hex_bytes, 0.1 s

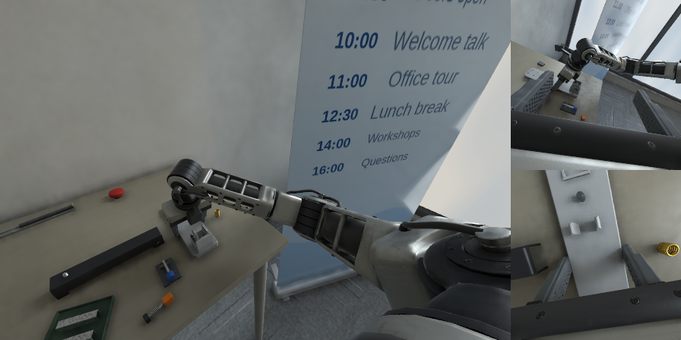R -190 437 410, -20 95 24, 77 0 64, 70. L -332 165 138, 70 19 69, 72 -17 -68, 110. Base. Camera 1207, 0 52 85, 100 0 0

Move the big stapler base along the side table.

7FD80080C800800800774800800800800800800000800800800
